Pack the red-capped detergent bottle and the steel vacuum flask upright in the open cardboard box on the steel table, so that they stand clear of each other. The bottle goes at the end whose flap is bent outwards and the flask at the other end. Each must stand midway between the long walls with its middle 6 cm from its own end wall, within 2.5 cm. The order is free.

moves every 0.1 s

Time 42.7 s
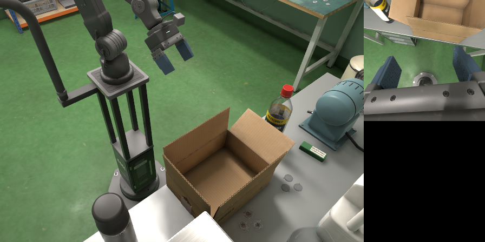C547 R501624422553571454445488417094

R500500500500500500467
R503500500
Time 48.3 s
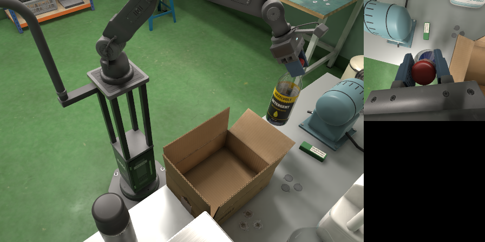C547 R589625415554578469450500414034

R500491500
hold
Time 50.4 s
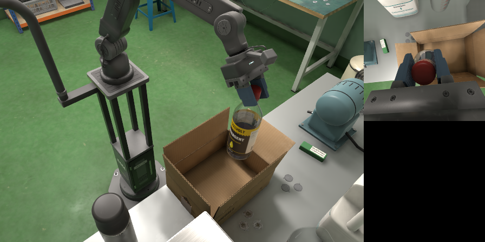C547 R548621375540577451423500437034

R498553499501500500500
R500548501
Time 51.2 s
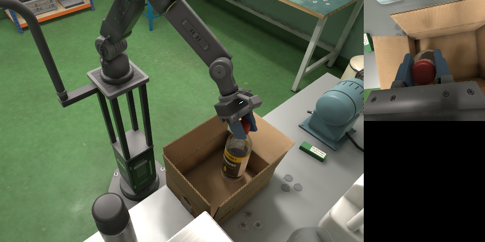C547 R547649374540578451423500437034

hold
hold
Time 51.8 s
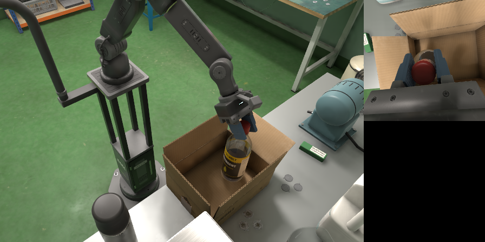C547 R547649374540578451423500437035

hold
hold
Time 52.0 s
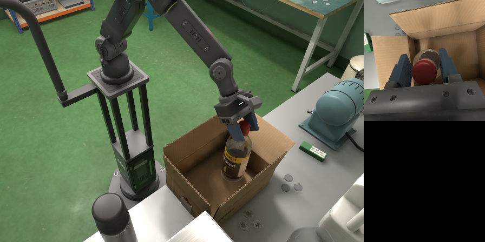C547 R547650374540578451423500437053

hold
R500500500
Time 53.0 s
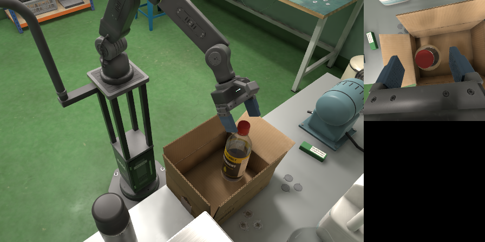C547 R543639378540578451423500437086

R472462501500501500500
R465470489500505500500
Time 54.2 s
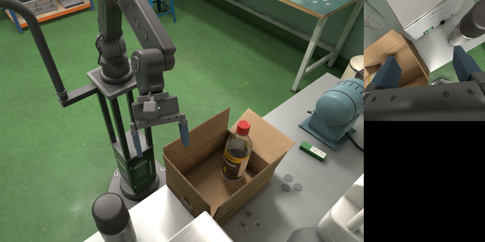C547 R489626342516578439403500476094

R456499466500511501500
R456499466499511500500
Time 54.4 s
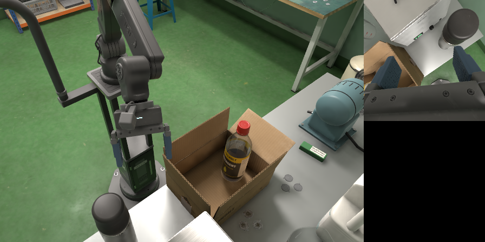C547 R479625335510578438401500484094

R457499467499511500500
R461498470500510500500
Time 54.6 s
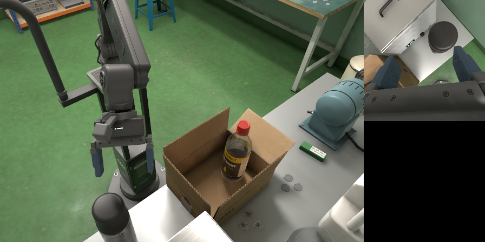C547 R470625328505578437400500492094

R467499475500508500500
R477499483500506500500
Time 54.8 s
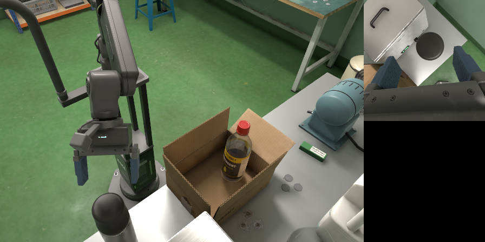C547 R463625323502578437400500497094

R486500490
R494500495499502501500
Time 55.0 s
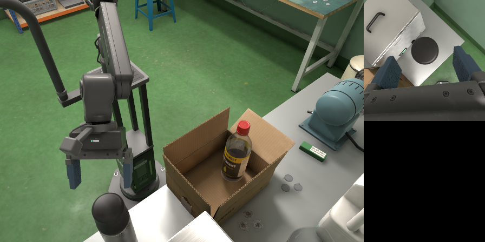C547 R461625321501578437400500499094

hold
R501500500500500500500
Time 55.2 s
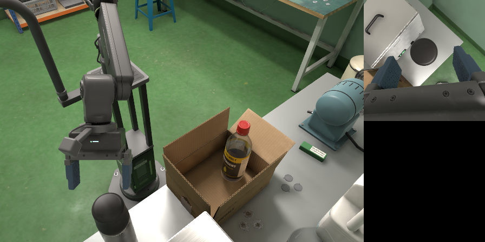C547 R461625321500578437400500500094

hold
hold
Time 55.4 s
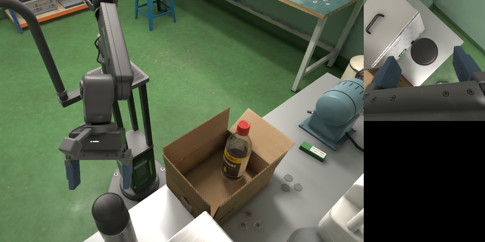C547 R461625321500578437400500500094

R500504498
R501509496
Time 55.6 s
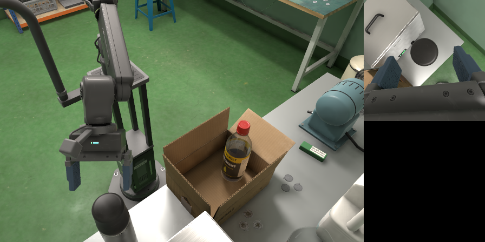C547 R461626321500578437400500499094

R502517494
R503525491500499500500
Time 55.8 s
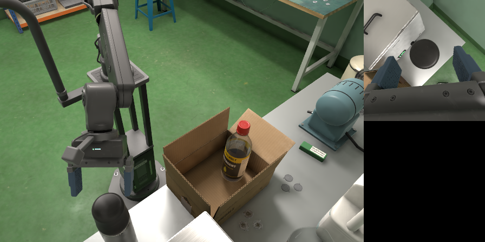C547 R462630319500578437400500499094

R503530489
R502531488
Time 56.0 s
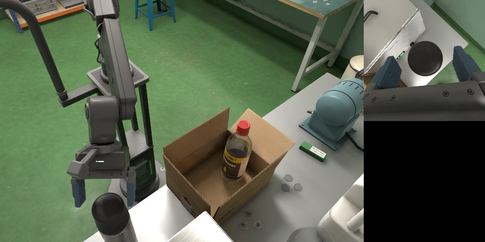C547 R462637317501578437400500499094

R501526490
R500519493
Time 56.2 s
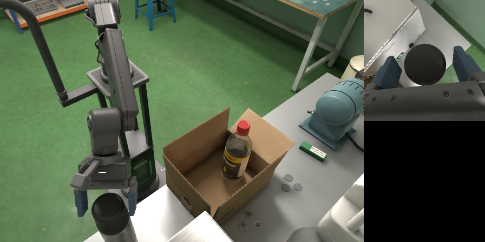C547 R462642315501578437400500499094

R500513495
R500510496
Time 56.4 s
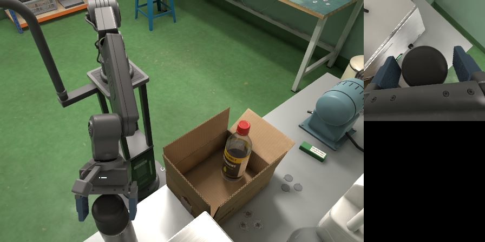C547 R462645314501578437400500499094

hold
hold
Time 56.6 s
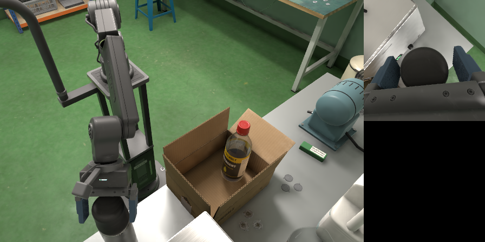C547 R462646313501578437400500499094

hold
R500500500500500500460
R500500500500500500460
R500500500500500500460
hold
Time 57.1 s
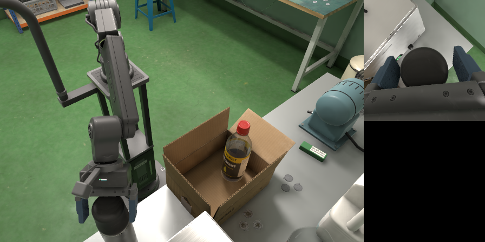C547 R462646313501578437400500499094

hold
R501500500500500500460
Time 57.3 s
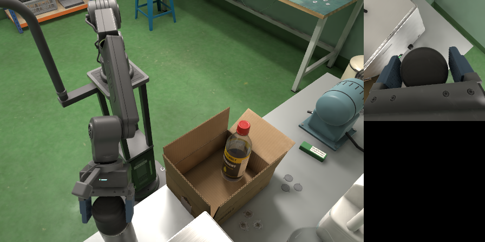C547 R462646313501578437400500499076

R500500500500500500460
R500500500500500500490
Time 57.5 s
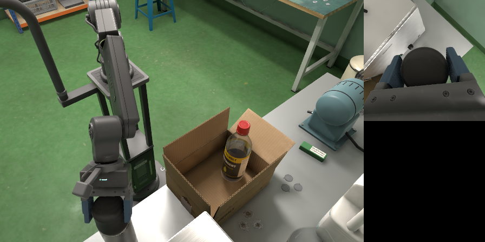C547 R462646313501578437400500499072

R500498500500500500490
R500494500500500500490
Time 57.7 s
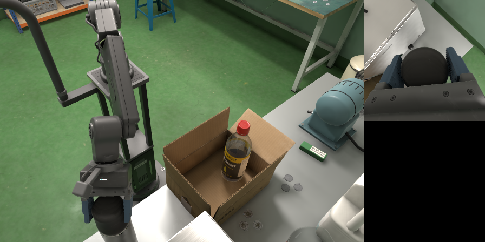C547 R462646313501578437400500499072

R500485500
R500472500
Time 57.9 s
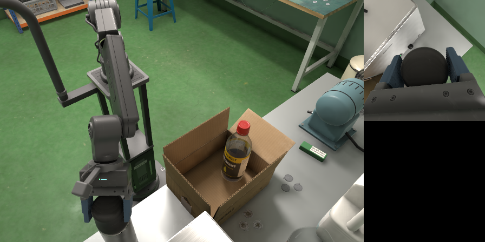C547 R462644313501578438400500499072

R500461500
R500453501
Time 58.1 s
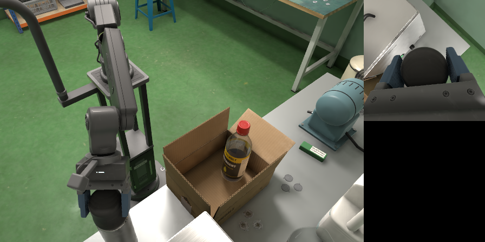C547 R462637313501578438400500499072

R500449500
R500449500
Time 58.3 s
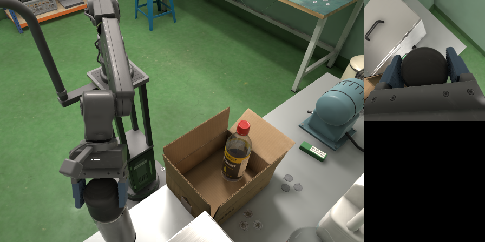C547 R462626313501578438400500499072

R500453500
R500460500
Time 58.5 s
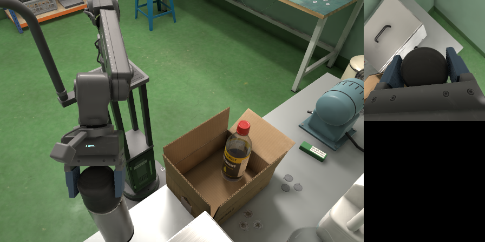C547 R462616314501578438400500499072

R500471500
R500480500
